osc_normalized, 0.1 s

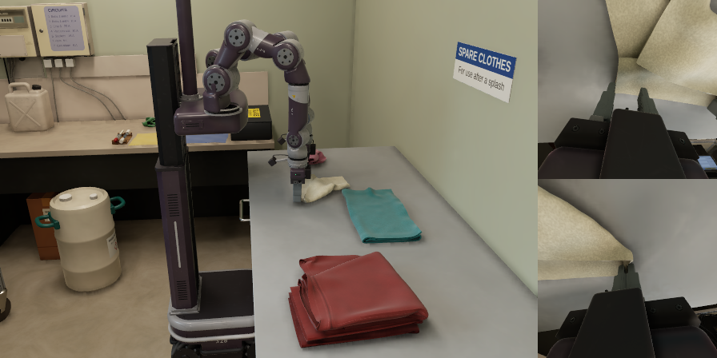R 305 -276 824, -1 0 -100, -12 -99 0, 4. L 358 -80 840, -1 -3 -100, -21 -98 4, 42. Base. Camera 79 -1796 1534, 8 92 -38, 100 -9 -2

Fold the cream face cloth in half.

[0.001, 0.003, -0.003, 0.000, 0.000, 0.000, 0.95, 0.000, 0.003, -0.015, 0.000, 0.000, 0.000, 0.11, 0.000, 0.000, 0.000]
